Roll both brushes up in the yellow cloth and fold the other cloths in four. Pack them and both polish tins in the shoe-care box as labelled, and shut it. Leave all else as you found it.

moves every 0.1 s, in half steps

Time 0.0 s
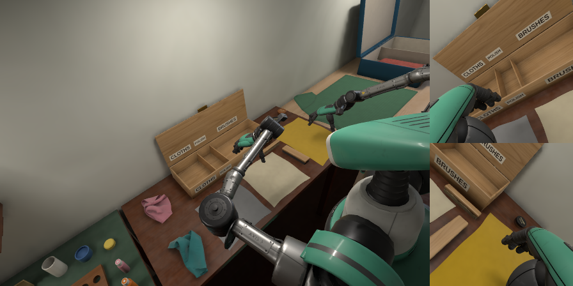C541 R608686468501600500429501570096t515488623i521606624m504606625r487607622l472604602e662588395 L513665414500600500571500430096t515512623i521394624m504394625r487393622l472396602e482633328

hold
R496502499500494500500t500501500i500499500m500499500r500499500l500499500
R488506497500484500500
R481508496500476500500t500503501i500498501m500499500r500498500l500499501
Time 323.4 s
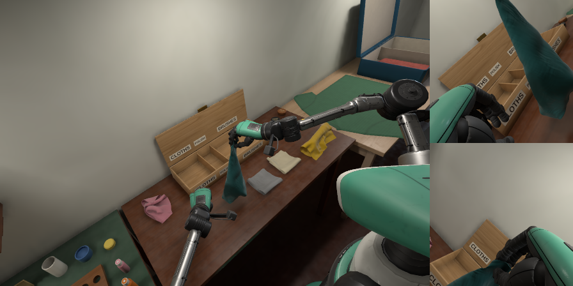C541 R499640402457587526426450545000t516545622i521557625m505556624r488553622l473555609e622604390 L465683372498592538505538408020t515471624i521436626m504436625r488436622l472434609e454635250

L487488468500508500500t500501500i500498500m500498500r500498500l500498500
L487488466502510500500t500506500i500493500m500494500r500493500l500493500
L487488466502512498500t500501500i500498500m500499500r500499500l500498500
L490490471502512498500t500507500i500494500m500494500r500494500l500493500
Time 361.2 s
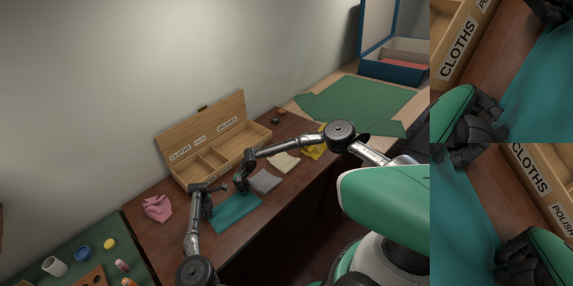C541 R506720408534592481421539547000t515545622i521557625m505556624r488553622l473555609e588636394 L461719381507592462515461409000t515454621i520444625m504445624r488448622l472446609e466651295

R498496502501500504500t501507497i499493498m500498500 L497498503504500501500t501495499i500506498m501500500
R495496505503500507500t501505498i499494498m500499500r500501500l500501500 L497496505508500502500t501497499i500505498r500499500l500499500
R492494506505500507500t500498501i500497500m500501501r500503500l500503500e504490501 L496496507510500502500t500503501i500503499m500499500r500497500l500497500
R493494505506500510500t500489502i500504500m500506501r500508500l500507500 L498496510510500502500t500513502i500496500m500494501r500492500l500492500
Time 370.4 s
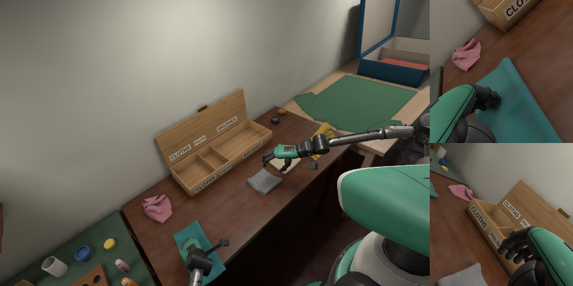C541 R538690414464593511411462526060t515510624i521584625m504584625r487585622l473587609e656634385 L449721337499600502555502416096t515512623i521395624m504395626r487394622l473397603e458650234

L483506474497478497500
L493506486
Lm499502500
hold
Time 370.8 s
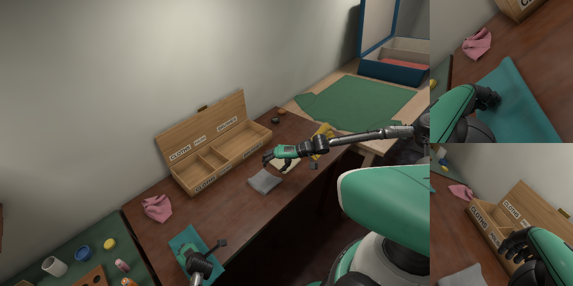C541 R538690414464593511411463526060t515510624i521584625m504584625r487585622l473587609e656634385 L447721334499600501562502422096t515512623i521395624m504395625r487394622l473397603e459650232

hold
L501498494m498502500
L502486492
L504476491
L506470491m501500500
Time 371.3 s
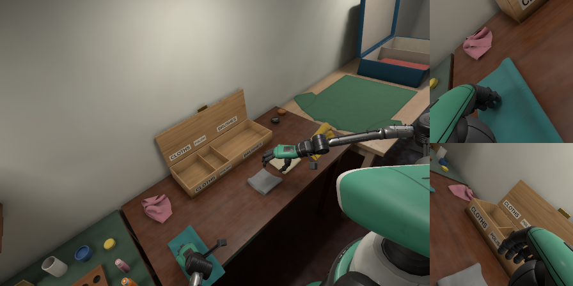C541 R537690414464593511411463526060t515510624i521584625m504584625r487585622l473587609e656634385 L448719333500600501562500422096t515512623i521395624m503397625r487394622l473397603e459648231

L514478485502500500500m501499500
L520492476503502503500t500499500i500501500m501499500r500501500l499500500
L528504465508502508500i500501501
L533506456512502511500i500501501m500501500
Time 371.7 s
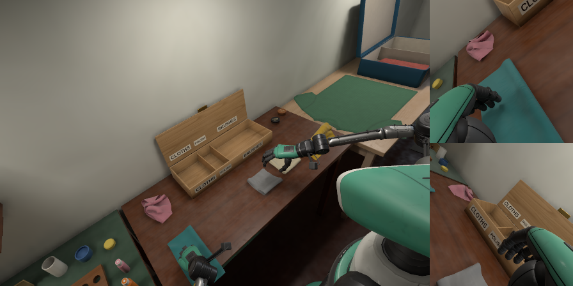C541 R537690414464593511411463526060t515510624i521584625m504584625r487585622l473587609e656634385 L451716330498600502562503421096t515511623i521396624m504396625r487395622l472398604e461646226

L538508451518504512500t500498501i500502501m500502500r500503500l500499500
L540510450521504515500r500502500
L536512457521504515500
L528512469521506515500i500501500m500501500r500501500l500501500
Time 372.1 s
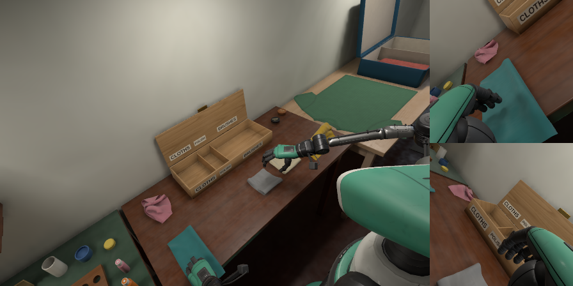C541 R537690414464593511411463526060t515510624i521584625m504584625r487585622l473587609e656634385 L459718319487598517558521422096t515509624i521398625m504398625r487397622l472398604e466641216

L516514483523506516500t500499500
R500500500 L508520492525504516500t500499500i500501500m500501500l500498499
L505524497527504518500r500501500l500502501
L504528499530504521500t500498500i500501500m500501500l500498499
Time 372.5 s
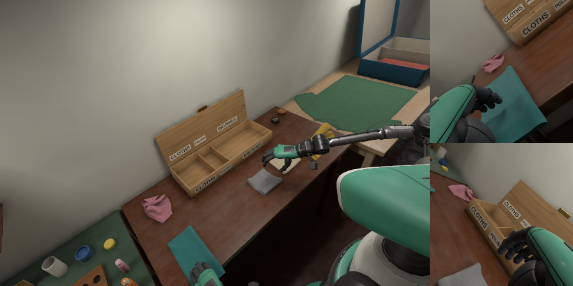C541 R537690414464593511411463526060t515510624i521584625m504584625r487585622l473587609e656634385 L461722318477591533552540425094t515508624i521399625m504399625r487398622l472398603e467641214

L506530499530506519500t500496501i500502500r500502500l500502501
L506530499529506517500t500499500i500501500r500500499l500499500
L504524499523504516500t500497500i500501500m500501500r500502500l500502501
L504516499518502512500t500501500r500501500l501500500
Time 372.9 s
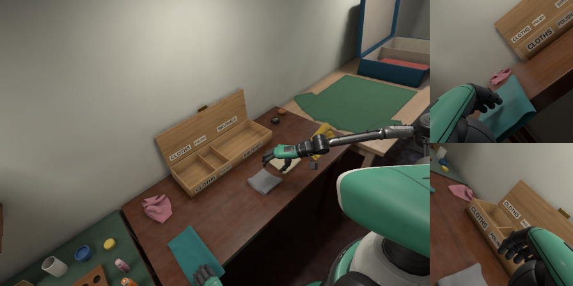C541 R537690414464593511411463526060t515510624i521584625m504584625r487585622l473587609e656634385 L461727318467580551543560433090t515505625i521401625m504399625r487399621l472399604e466648217

L499508504t500498500i500501500r500502500l500501501
L494502509504500501500t500494501i500504501m500502500r500502500l500502501
L488498516t500499500i500501500m500503500l500499500
L485498519t500497500i500502500m500502500r500501500l500502501e493502513
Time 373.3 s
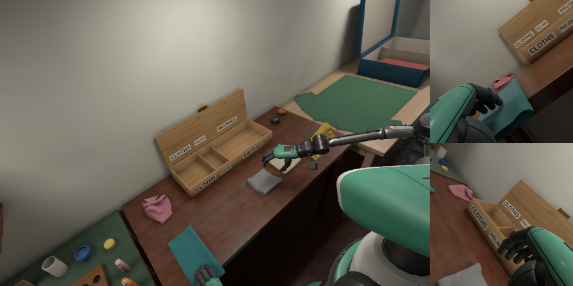C541 R537690414464593511411463526060t515510624i521584625m504584625r487585622l473587609e656634385 L461728320466577554542564436084t516501625i521403626m504401625r487402621l473402606e465651219

L483496523t499503499i500498499r500501500
L480496524t500499500i500499500m500501500r500502500l500502501
L483498519t500501500i500500499r500501500
L488496516t500497500i500502500r500503500l500502501
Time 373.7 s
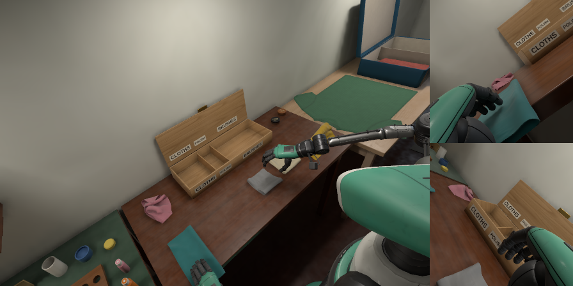C541 R537690414464593511411463526060t515510624i521584625m504584625r487585622l473587609e656634385 L457728324466577554542564436084t515502625i521403625m504403625r488403621l473403606e464651222

L494494509t500501500i500501500m500501500r500501500l500501500
Lt500499500i500502500r500504500l500502501
L500494498t500494501i500506501m500503500r500505500l500504501
L501494496t500498500i500503500m500503500r500504500
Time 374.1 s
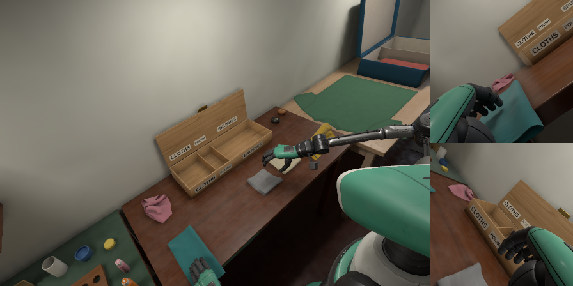C541 R537690414464593511411463526060t515510624i521584625m504584625r487585622l473587609e656634385 L456727325466577554542564436080t515500625i521406625m504404625r488407621l473407608e464651222

L501494496t500498499i500505500m500505500r500505500l500503501
L503494497t500499499m500506500r500505500l500503501
L503494497t500493499i500504500r500505500l500504501
L503494497t500495500i500505500m500505500r500505500l500504501
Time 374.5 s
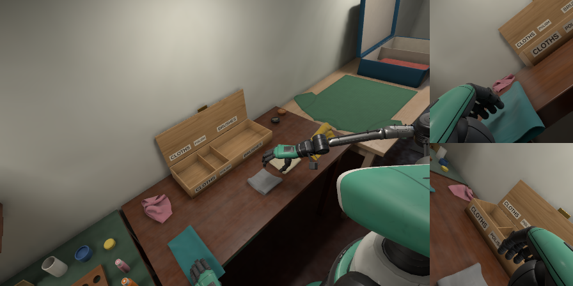C541 R537690414464593511411463526060t515510624i521584625m504584625r487585622l473587609e656634385 L456726324466577554542564436070t515496624i521411625m504410625r488413621l473411609e464650221

L501494496t500495500i500505500m500505500r500505500l500504500
L503494497t500495500i500505500m500505500r500505500l500504500
L503496495t500495500i500505500m500505500r500505500l500504500
L503496495t500495500i500505500m500505500r500504500l500504500
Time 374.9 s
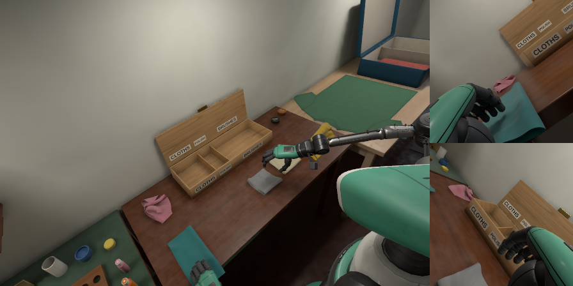C541 R537690414464593511411463526060t515510624i521584625m504584625r487585622l473587609e656634385 L457725324466577554542564436060t515491624i521416625m504415625r488418621l473416609e464649220

L503496495t500501500i500505500m500505500r500505500l500505500
L503494497i500505500m500505500r500504500
L503494497i500505500m500505500r500505500l500504500
L503494495i500505500m500505500r500504500l500504500
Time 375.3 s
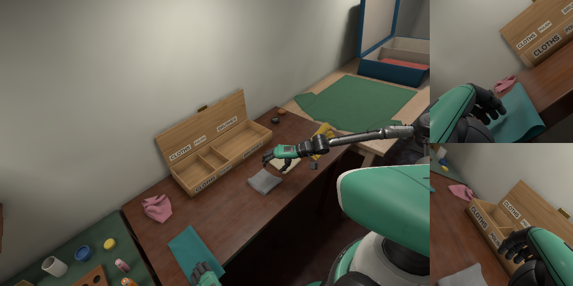C541 R537690414464593511411463526060t515510624i521584625m504584625r487585622l473587609e656634385 L457724323466577554542564436053t515491624i521423625m504422625r488424621l473422609e465648219

L503496495i500505500m500505500r500505500l500505500
L503496495i500505500m500505500r500504500l500505500
L503496495i500505500m500505500r500504500l500505500
L503496495i500505500m500505500r500504500l500504500
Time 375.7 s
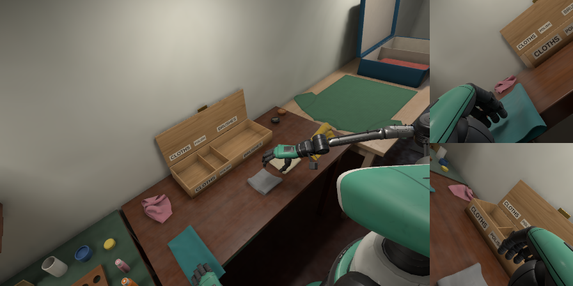C541 R537690414464593511411463526060t515510624i521584625m504584625r487585622l473587609e656634385 L458723322466577554542564436048t515491624i521429625m504428625r488429621l473427609e465647218

L503496497i500505500m500505500r500504500l500504500
L503496497i500505500m500505500r500504500l500504500
L501496496i500505500m500505500r500505500l500504500
L501496494t500495500i500501500m500501500r500505500l500505500
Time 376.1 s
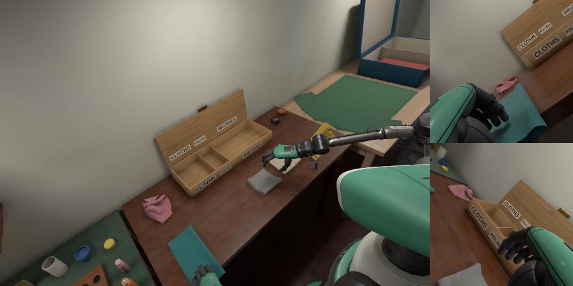C541 R537690414464593511411463526060t515510624i521584625m504584625r487585622l473587609e656634385 L459722321466577554542564436041t515491624i521436626m504435625r488435621l472433609e465647218

L503496495t500487500i500504499m500501500r500505500l500505500
L503494497t500494500i500504500m500503500r500502500l500503500
L503494497t500492500i500505500m500505500r500504500l500504500
Lt500493500i500504500m500505500r500505500l500504500
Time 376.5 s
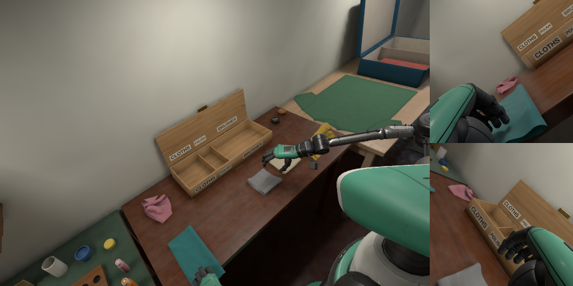C541 R537690414464593511411463526060t515510624i521584625m504584625r487585622l473587609e656634385 L459721320466577554542564436029t515482624i521440625m504438625r488439621l472438609e466646217

L503496497i500505500m500505500l500505500
L503496497t500493500i500505500m500505500r500505500l500505500
Lt500494500i500505500m500505500r500505500l500505500
L500498498t500494500i500505500m500505500r500505500l500506500
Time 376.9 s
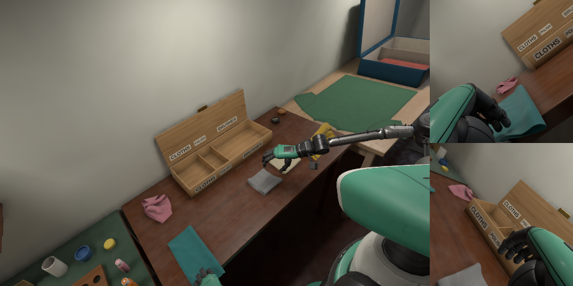C541 R537690414464593511411463526060t515510624i521584625m504584625r487585622l473587609e656634385 L460721320466577554542564436016t515475624i521445626m504443625r488445622l472443609e466645216

Lt500493500i500505500m500505500r500505500l500506500
Lt499494500i500505499m500505500r500505500l501505500
Lt499494500i500505499m500505500r500504500
Lt500494500m500505500
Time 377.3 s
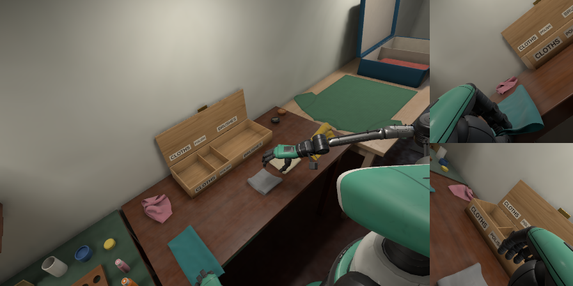C541 R537690414464593511411463526060t515510624i521584625m504584625r487585622l473587609e656634385 L460721319466577554542564436002t515467625i521451625m504449626r488451622l472450610e466645216

Lt500493500
Lt500492499
Lt500491499i500503499
Lt501489497i499506498m500504498
Lt502481493i498510496m501506497
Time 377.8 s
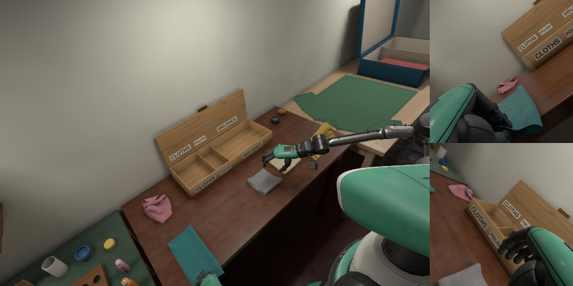C541 R537690414464593511411463526060t515510624i521584625m504584625r487585622l473587609e656634385 L460721319466577554542564436000t514464626i521450626m504451626r488453622l473451609e466645216

Lt503474489i498515493m501508495
Li498515494
hold
Lm501508496
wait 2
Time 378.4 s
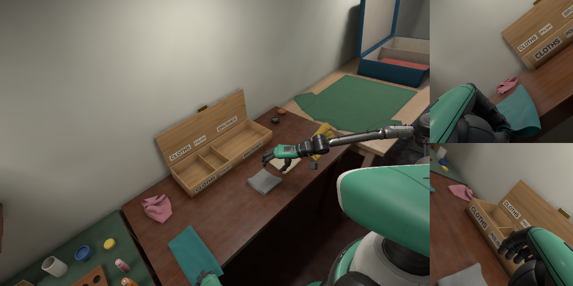C541 R537690414464593511411463526060t515510624i521584625m504584625r487585622l473587609e656634385 L459721319466577554542564436000t513463625i518449626m504452626r488453622l473451609e466645216

hold
L495492505494500499500
L490484510489500493500
L486476517484498490500
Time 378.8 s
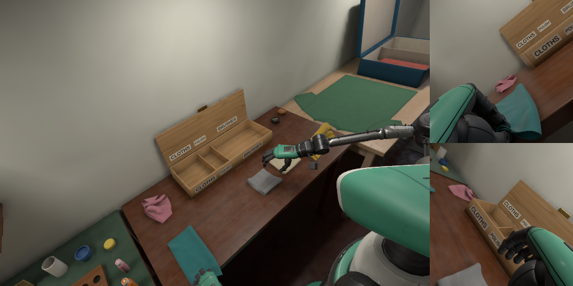C541 R537690414464593511411463526060t515510624i521584625m504584625r487585622l473587609e656634385 L458719321468580550544560433000t513463625i518449626m505452626r488453622l473451609e466644215

L483470523480498487500
L480468524476498486500
L480466526476498486500
L480466526477498484500
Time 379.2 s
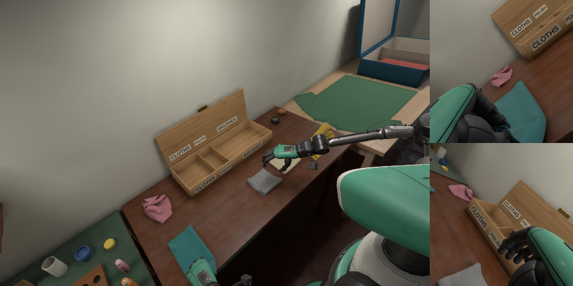C541 R537690414464593511411463526060t515510624i521584625m504584625r487585622l473587609e656634385 L454713325475590537550544425000t513463625i518449626m505452626r488453622l473451609e467641215

L480466526477498484500
L479464528477498484500
L479462528477496484500
L479462530475496484500
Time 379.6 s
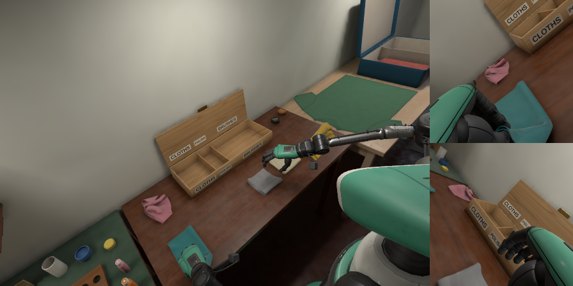C541 R537690414464593511411463526060t515510624i521584625m504584625r487585622l473587609e656634385 L450705330485596522555527421000t514463625i518449626m505452626r488453622l473451609e464641218

L479462530475498482500
L478466532475498482500
L479470530475496482500
L481478530477496484500
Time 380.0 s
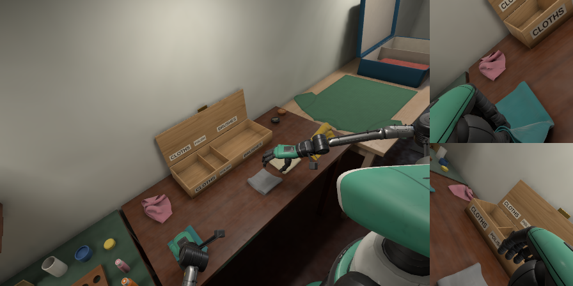C541 R537690414464593511411463526060t515510624i521584625m504584625r487585622l473587609e656634385 L446699336497600505559506419000t514463625i518449626m505452626r488453622l473451609e460643228

L481486529479498485500
L481498529479498485500e482508562
L482508527481498485500e484504560
L482516527480496487500
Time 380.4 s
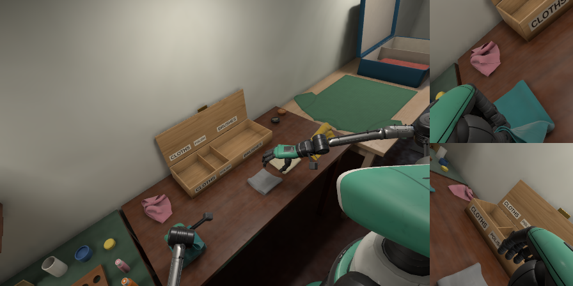C541 R537690414464593511411463526060t515510624i521584625m504584625r487585622l473587609e656634385 L443699341508599491560488421000t514463625i518449626m505452626r488453622l473451609e456645240

L482524525480496487500
L482528525483498486500
L482530525483498486500
L482530525484498488500
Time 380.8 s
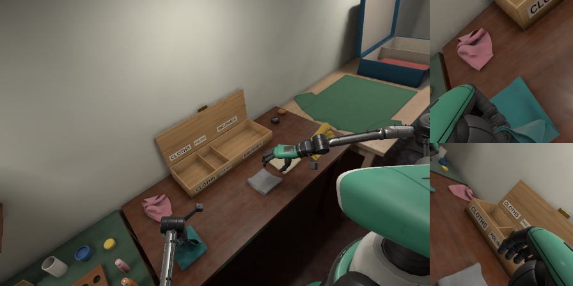C541 R537690414464593511411463526060t515510624i521584625m504584625r487585622l473587609e656634385 L439704346518596478559472424000t514463625i518449626m505452626r488453622l473451609e454648252

L483530523484498488500
L483530523486498491500
L482528527486500491500
L480528526486500491500
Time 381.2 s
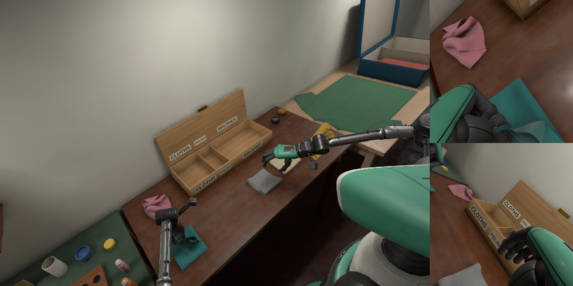C541 R537690414464593511411463526060t515510624i521584625m504584625r487585622l473587609e656634385 L435710351525591468557459428000t514463625i518449626m505452626r488453622l473451609e455650264

L480528526486500489500
L482528525488500491500
L484524523490500491500
L487520520491500494500
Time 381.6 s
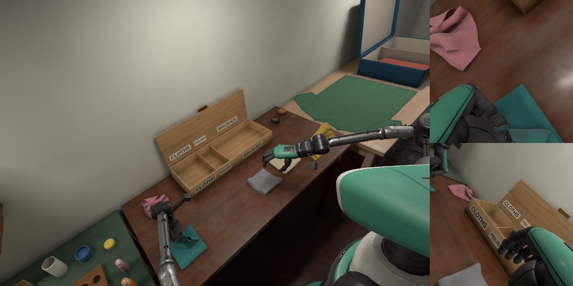C541 R537690414464593511411463526060t515510624i521584625m504584625r487585622l473587609e656634385 L432716355532586461554449433000t514463625i518449626m505452626r488453622l473451609e458652278

L491516514493500494500
L494508509
hold
hold
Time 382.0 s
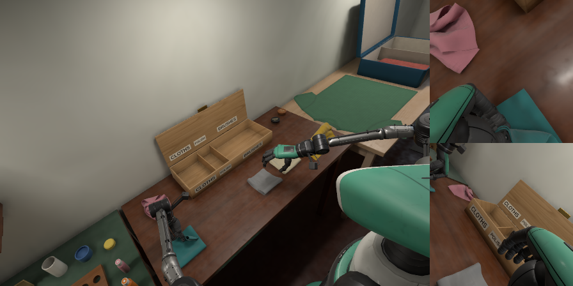C541 R537690414464593511411463526060t515510624i521584625m504584625r487585622l473587609e656634385 L431717357534585459553447434000t514463625i518449626m505452626r488453622l473451609e461653284

L500500498
L500500498
L503492495502494502500
L507484489503488503500
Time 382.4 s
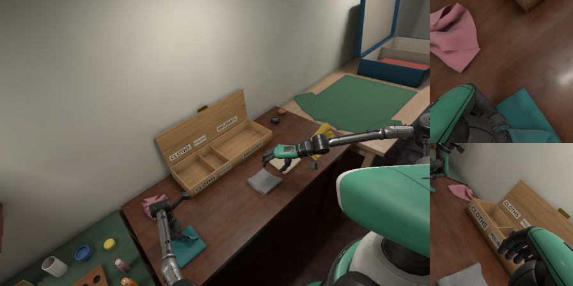C541 R537691414464593511411463526060t515510624i521584625m504584625r487585622l473587609e656634385 L431716356534585460555448435000t514463625i518449626m505452626r488453622l473451609e460653283

L513476480505484505500
L516470475505480505500
L516466473507476506500
L516466475506474508500
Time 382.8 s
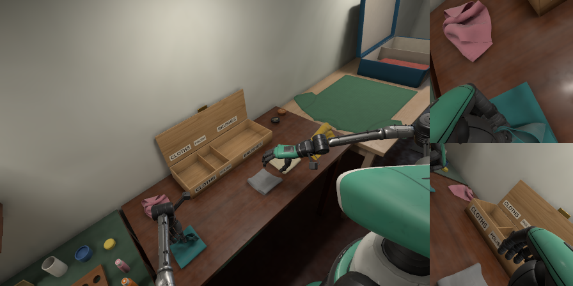C541 R537690414464593511411463526060t515510624i521584625m504584625r487585622l473587609e656634385 L434710352535588469566453441000t514463625i518449626m505452626r488453622l473451609e457651272

L516468477506474508500e488482452
L515470479505474507500
L515474479505474507500
L513478480505472507500
